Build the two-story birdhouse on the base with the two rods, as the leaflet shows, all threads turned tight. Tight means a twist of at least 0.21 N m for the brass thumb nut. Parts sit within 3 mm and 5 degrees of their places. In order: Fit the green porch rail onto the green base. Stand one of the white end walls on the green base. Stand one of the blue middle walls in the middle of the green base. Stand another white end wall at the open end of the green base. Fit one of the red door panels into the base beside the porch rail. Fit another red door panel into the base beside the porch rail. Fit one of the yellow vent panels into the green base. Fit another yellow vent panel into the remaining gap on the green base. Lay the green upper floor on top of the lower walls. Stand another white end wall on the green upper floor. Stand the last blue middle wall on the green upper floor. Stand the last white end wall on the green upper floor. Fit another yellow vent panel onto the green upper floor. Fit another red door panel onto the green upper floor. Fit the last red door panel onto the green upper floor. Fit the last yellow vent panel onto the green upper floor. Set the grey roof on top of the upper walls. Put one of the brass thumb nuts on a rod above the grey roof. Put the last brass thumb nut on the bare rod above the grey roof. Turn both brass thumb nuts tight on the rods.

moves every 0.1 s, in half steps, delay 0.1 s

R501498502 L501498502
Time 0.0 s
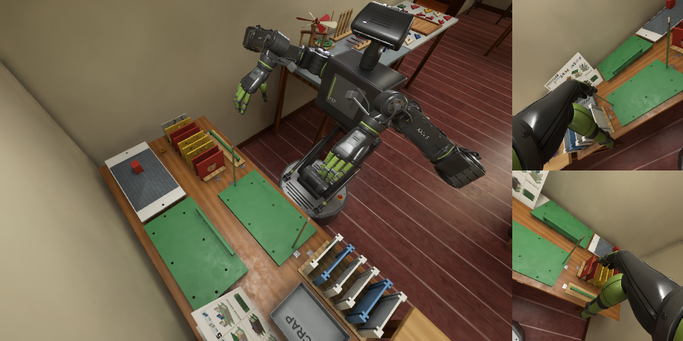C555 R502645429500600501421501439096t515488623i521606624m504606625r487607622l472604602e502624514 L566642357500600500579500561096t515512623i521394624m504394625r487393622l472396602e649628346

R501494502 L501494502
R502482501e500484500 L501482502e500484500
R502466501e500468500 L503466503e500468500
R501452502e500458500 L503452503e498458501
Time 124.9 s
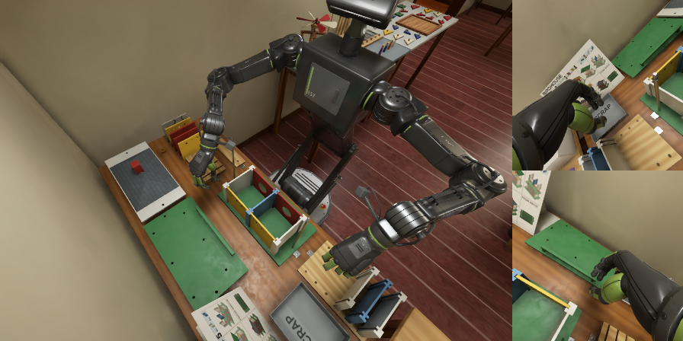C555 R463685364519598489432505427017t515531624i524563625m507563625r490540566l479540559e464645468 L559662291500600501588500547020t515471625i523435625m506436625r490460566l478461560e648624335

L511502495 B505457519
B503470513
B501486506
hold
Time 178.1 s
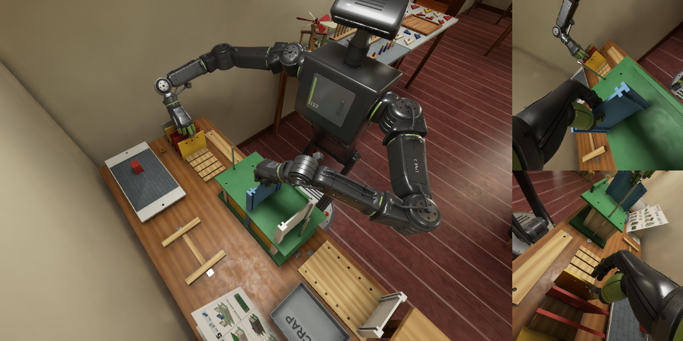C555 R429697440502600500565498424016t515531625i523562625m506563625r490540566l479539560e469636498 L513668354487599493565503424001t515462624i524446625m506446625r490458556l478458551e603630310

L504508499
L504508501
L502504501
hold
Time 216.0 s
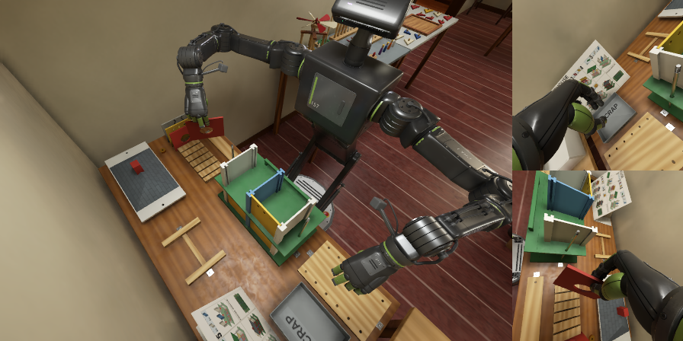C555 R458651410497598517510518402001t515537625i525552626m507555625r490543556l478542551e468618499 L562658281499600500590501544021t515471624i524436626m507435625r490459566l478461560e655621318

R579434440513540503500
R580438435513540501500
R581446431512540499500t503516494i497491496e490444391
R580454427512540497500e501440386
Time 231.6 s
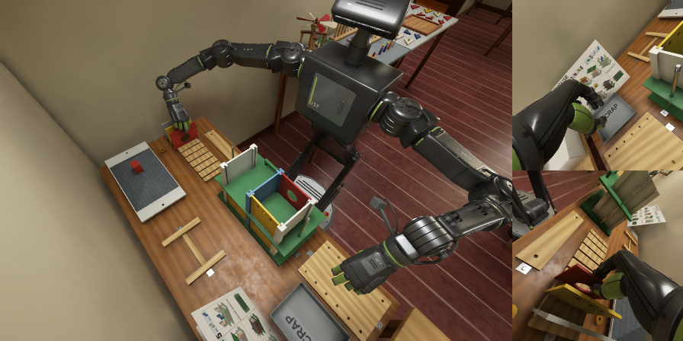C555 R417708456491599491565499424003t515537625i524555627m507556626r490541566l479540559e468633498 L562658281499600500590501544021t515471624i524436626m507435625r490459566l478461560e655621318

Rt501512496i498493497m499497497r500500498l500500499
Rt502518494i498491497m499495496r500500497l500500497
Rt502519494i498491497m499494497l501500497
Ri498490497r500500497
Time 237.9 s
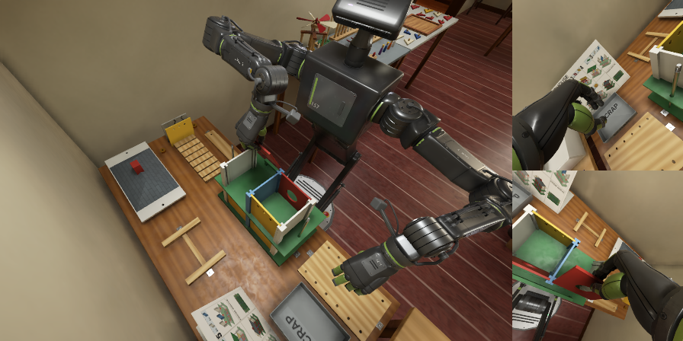C555 R506637371524592530425537446001t514538625i524553626m506555626r490542556l478542551e474587438 L562658281499600500590501544021t515471624i524436626m507435625r490459566l478461560e655621318

hold
hold
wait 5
R503504503
R505510503499498498500
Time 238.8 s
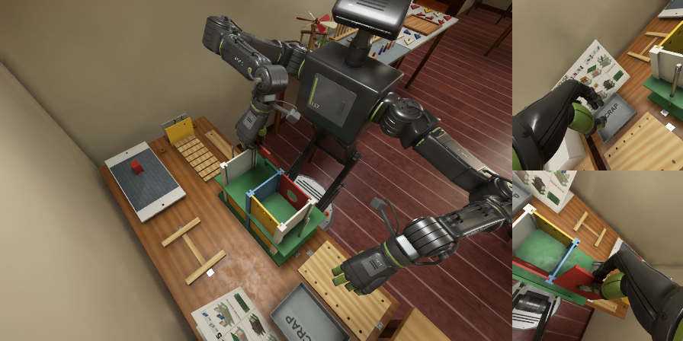C555 R506637371524592530425537446001t515538625i524553626m506555626r490543556l478542551e474587439 L562658281499600500590501544021t515471624i524436626m507435625r490459566l478461560e655621318

R503512503
R499508504498498499500
R499506502498496499500
R497502503498494499500
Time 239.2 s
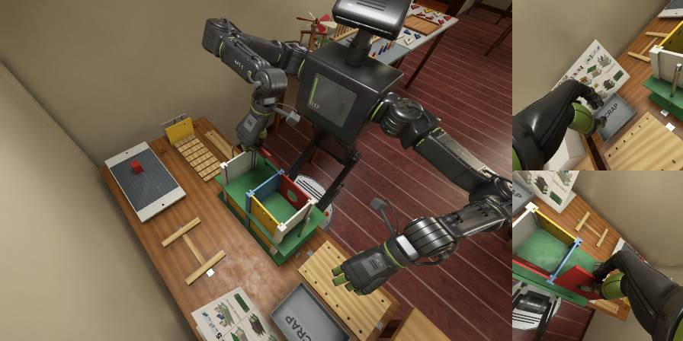C555 R506640371525592529426538444001t515538625i524553626m506555626r490543556l478542551e473588439 L562658281499600500590501544021t515471624i524436626m507435625r490459566l478461560e655621318

R495500505
R494500510500498500500
R498500507501498502500
R502500501503498503500
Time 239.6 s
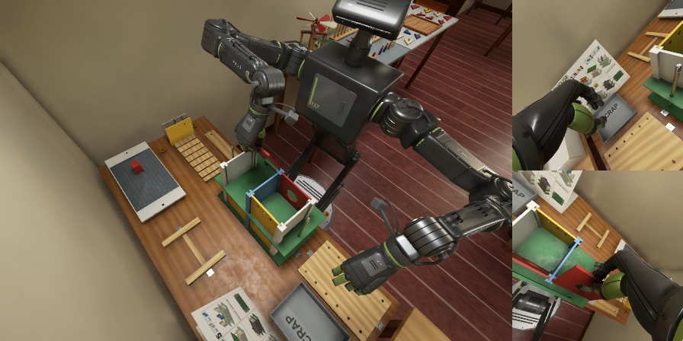C555 R506640372524592530428538442001t515538625i524553626m506555626r490543556l478542551e472589440 L562658281499600500590501544021t515471624i524436626m507435625r490459566l478461560e655621318

R506502498505500505500
R505504497506502507500
R503502497504504507500
R502500499500506506500
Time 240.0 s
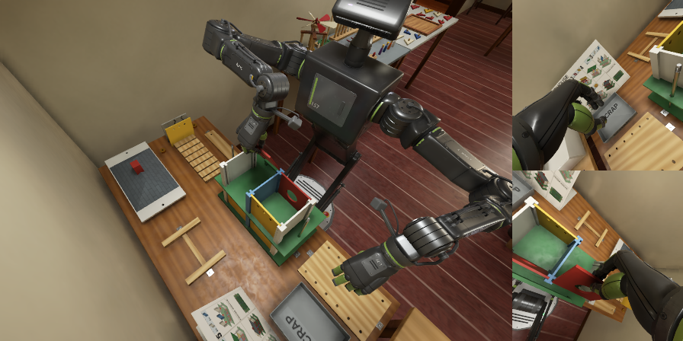C555 R506641371521592533426537444001t515538625i524553626m506555626r490543556l478542551e474588437 L562658281499600500590501544021t515471624i524436626m507435625r490459566l478461560e655621318

R505496505494504510500 L499496504
R511494512490502511500
R509494510494500508500
R503496505
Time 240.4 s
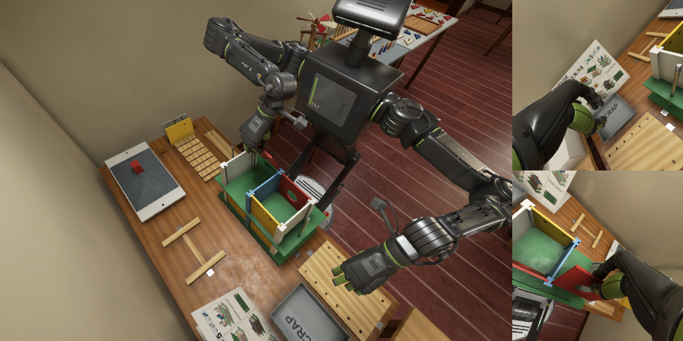C555 R508641372515595529422529444001t515538625i524553626m507555626r490543556l478542551e475586436 L562658281499600500590501544021t515471624i524436626m507435625r490459566l478461560e655621318

hold
hold
R509496510493500506500
R519492518485500514500
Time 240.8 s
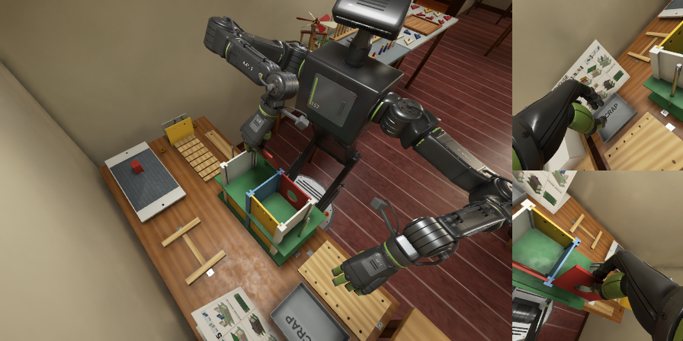C555 R508641372514595528422528444001t515538625i524553626m507555626r490543556l478542551e475586436 L562658281499600500590501544021t515471624i524436626m507435625r490459566l478461560e655621318

R525492524483500521500e512472507
R526494526481500522500e516470504
R525498522482500519500
R520504520486500516500
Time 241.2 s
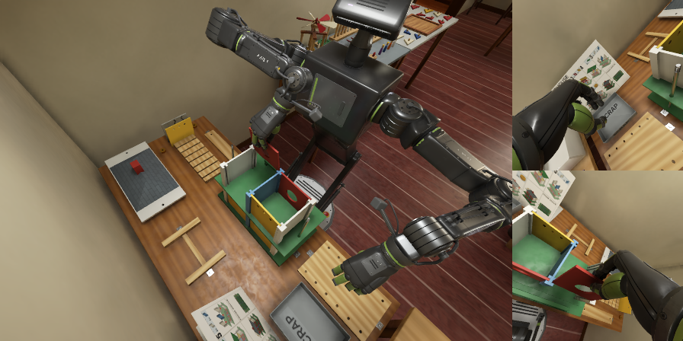C555 R512640375499599515420509441001t515538625i524553626m507555626r490543556l478542551e477581438 L563657281499600500590501544021t515471624i524436626m507435625r490459566l478461560e655621318

R517514518488500516500
R517524518489500513500
R512546513494500508500
R504564507
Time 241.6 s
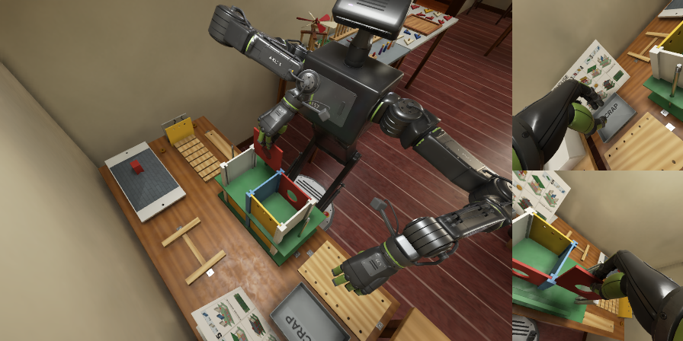C555 R516644378489599506419494441001t515538625i524553626m507555626r490543556l478542551e480578435 L562658281499600500590501544021t515471624i524436626m507435625r490459566l478461560e654621318

R499572502
R499572502e500532469
R501568502
R501560504
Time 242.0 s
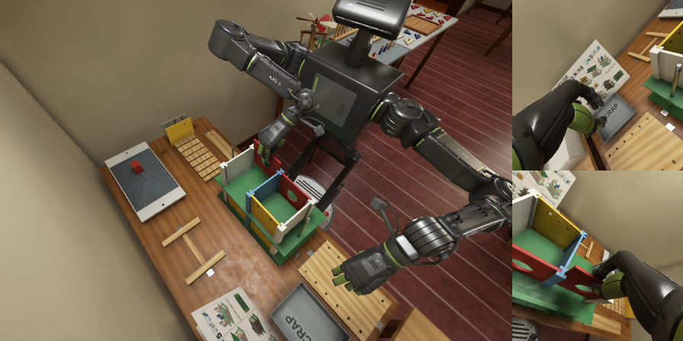C555 R516660378488599506419494441001t515538625i524553626m506555625r490543556l478542551e480585428 L562658281499600500590501544021t515471624i524436626m507435625r490459566l478461560e654621318

R501546504
R501530504
R501516502
R501506502
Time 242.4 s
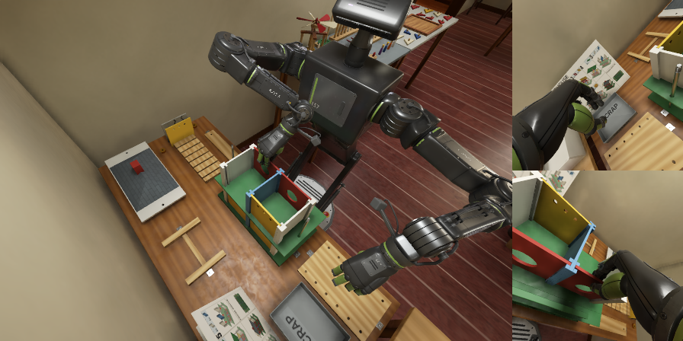C555 R516670378488599506420494441001t515538625i524553626m506555626r490543556l478542551e480591424 L562658281499600500590501544021t515471624i524436626m507435625r490459566l478461560e655621318

hold
R499500504
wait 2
Rt502513496i498492497m499495497
R499498502t501504499i499497499m500498499
R499496502t500499500i500501500m500501500
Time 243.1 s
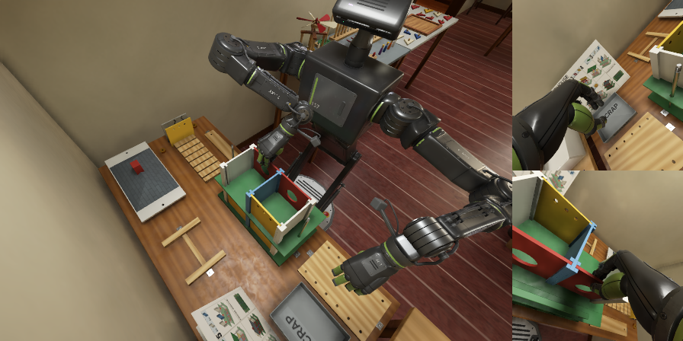C555 R516670378488599506420494441001t515538625i524553626m506555625r490543556l478542551e480592423 L562658281499600500590501544021t515471624i524436626m507435625r490459566l478461560e655621318

R501494504t500497500i500503500m500503500
R501480504t500496500i500507501m500505500
R501464502t501492499i499512499m500509500r500498504l500498504
R499458502t501495499i500509499m500505500r500499503l500499503
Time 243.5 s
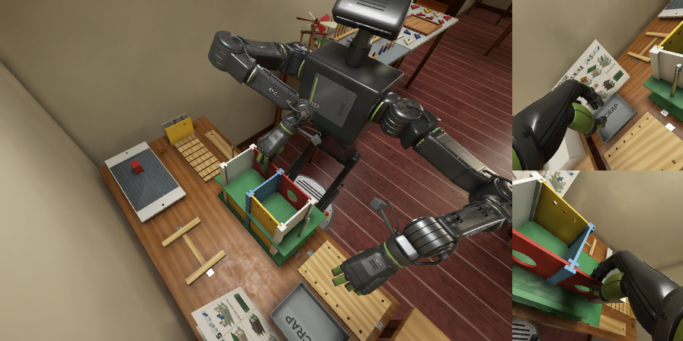C555 R516667378488599506420494441010t514534625i524558627m506559625r490543556l478542551e480591424 L562658281499600500590501544021t515471624i524436626m507435625r490459566l478461560e654621318

R495460503500498500500t500498500i500503499r500498507l501498506
R474470503500492500500t500501500r500499504l501499503
R450478499502482499500l500500502
R417484499504472499500r500500502l500500502e455502595
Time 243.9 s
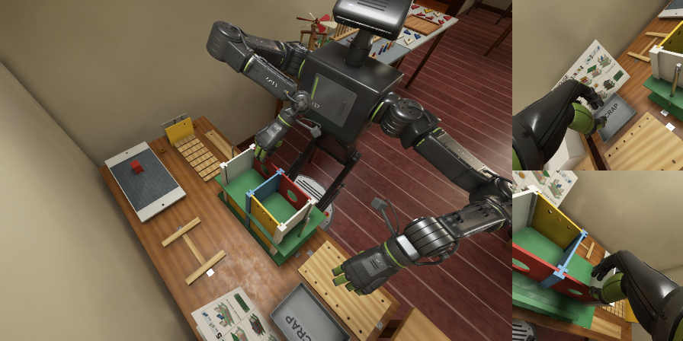C555 R512660378488599506422495437018t515530625i524563626m506563625r490540562l479539556e478587430 L563658281499600500590501544021t515471624i524436626m507435625r490459566l478461560e655621318

R393486501504462501500r500500502l501499502e449512621
R382490506504458501500r500500502l501499503e454526630
R383494512504456501500r500500502e465534627
R388500523505456503500e478536620
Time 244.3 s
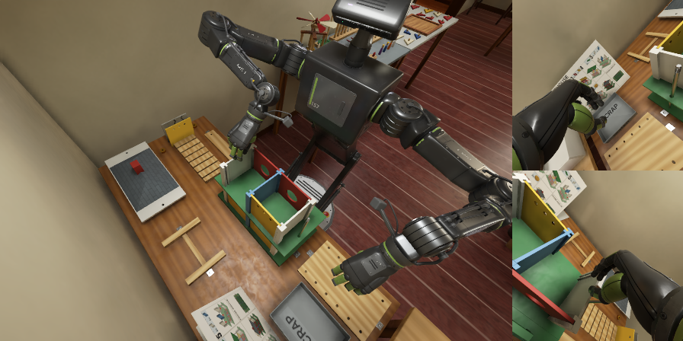C555 R489658378487599507442498418017t515531624i524563626m506563625r490540565l479539559e468590454 L562658281499600500590501543021t515471624i524436626m507435625r490459566l478461560e655621318

R395506532505458503500r500500501
R402512544505460503500
R405520556503460503500
R409528563503462503500
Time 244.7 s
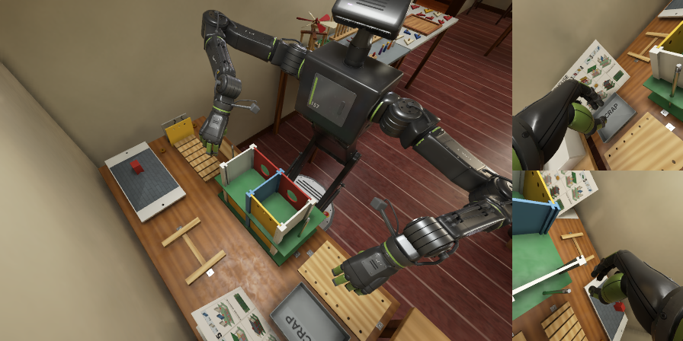C555 R466660386484598506470501405017t515531624i524563626m506563625r490540566l479539560e465598479 L562658281499600500590501544021t515471624i524436626m507435625r490459566l478461560e655621318

R410534567505466505500e512534569
R414536566505468505500e513530557
R416538566505470505500e512530544
R419540569505470505500e512528538
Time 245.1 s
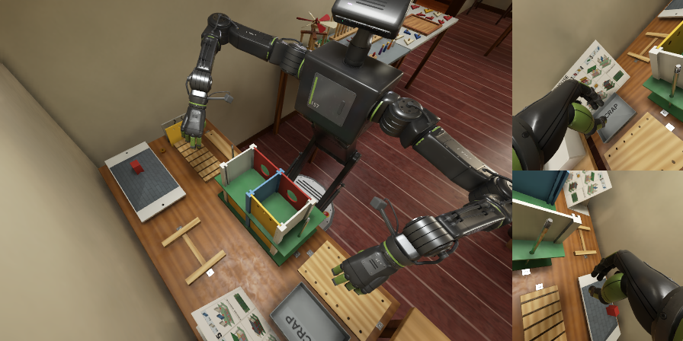C555 R449666398481598505492503400017t515531624i524563626m506563625r490540566l479539560e467607495 L562657281499600500590501544021t515471624i524436626m507435625r490459566l478461560e655621318

R424540572503470505500 Le499496498
R429540577503470505500
R433540584503470505500
R439542591503468505500
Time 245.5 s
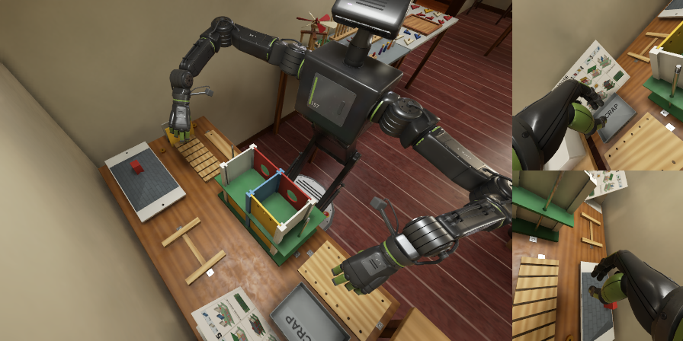C555 R430677416477597503516507402017t515531624i524563626m506563625r490540566l479539560e470612502 L562657281499600500590501544021t515471624i524436626m507435625r490459566l478461560e655621318

R444540595502468506500
R450540600502466506500
R453540605501466504500
R458540606501466504500
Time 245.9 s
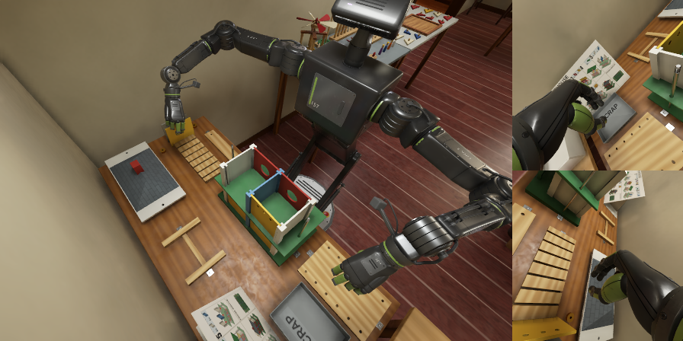C555 R419685434474597499536508407017t515531624i524563626m506563625r490540566l479539560e472618507 L562658281499600500590501544021t515471624i524436626m507435625r490459566l478461560e655621318

R462538605501468504500
R470534589501472504500
R477528570501478504500
R486520547501486504500
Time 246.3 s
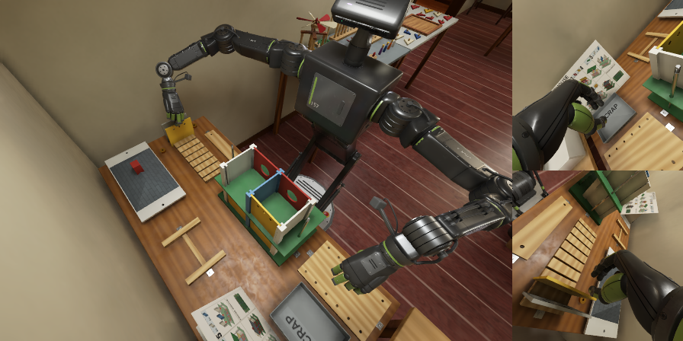C555 R410695457473596492558509419017t515531624i524563626m506563625r490540566l479539560e472621506 L562657281499600500590501544021t515471624i524436626m507435625r490459566l478461560e655621318

R493512527501492502500e490502486
R497504513
R500500506502498501500
hold
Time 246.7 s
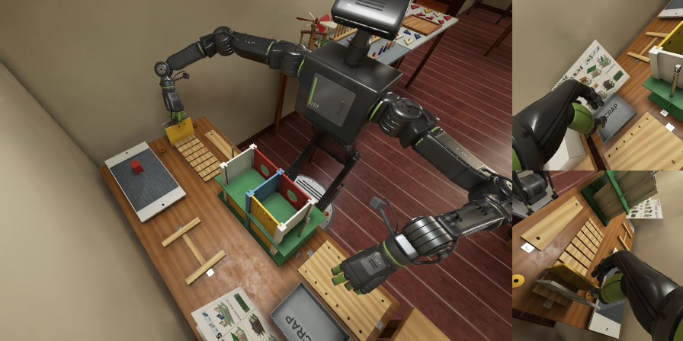C555 R408697463473596490562510422017t515531624i524563626m506563625r490540566l479539560e470622504 L562658281499600500590501544021t515471624i524436626m507435625r490459566l478461560e655621318

hold
R502498499
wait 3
R504498499
hold
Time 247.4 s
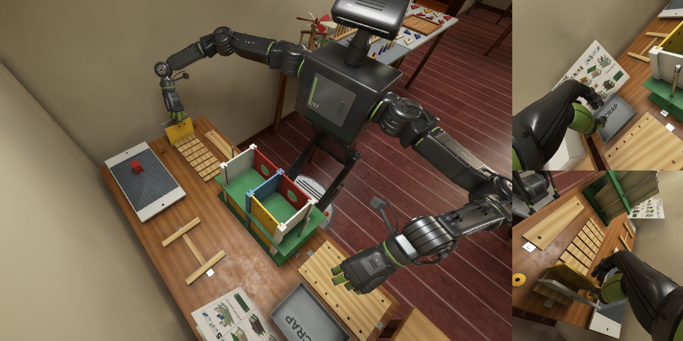C555 R408697463473596491562511422017t515531624i524563626m506563625r490540566l479539560e470622503 L562657281499600500590501544021t515471624i524436626m507435625r490459566l478461560e655621318

R504496499
hold
hold
hold
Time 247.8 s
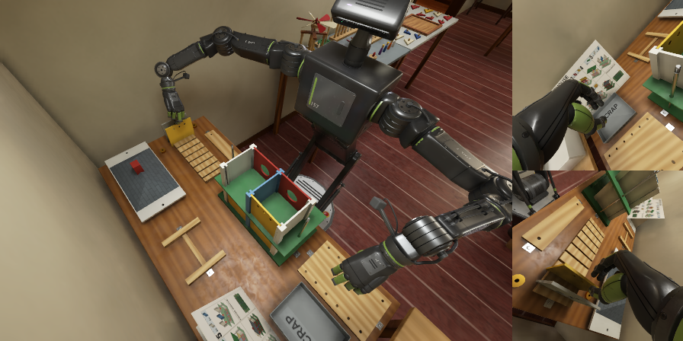C555 R408697462473596491562511422017t515531624i524563626m506563625r490540566l479539560e470622504 L562658281499600500590501544021t515471624i524436626m507435625r490459566l478461560e655621318

R502510499
R504526499499500498500
R504538499
R502542499
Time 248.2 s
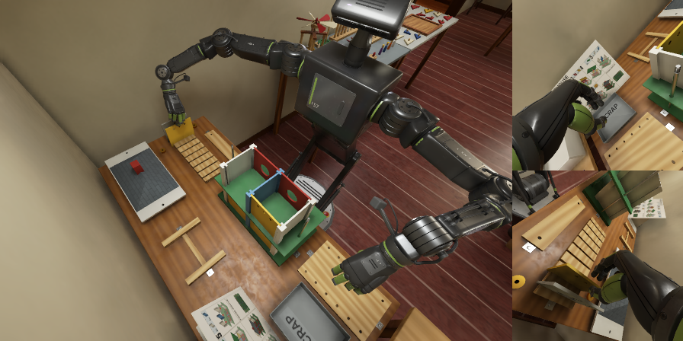C555 R409701462474596491562510422017t515531624i524563626m506563625r490540566l479539560e470623502 L562657281499600500590501544021t515471624i524436626m507435625r490459566l478461560e655621318

R502530499
R501514502
R502502501
hold
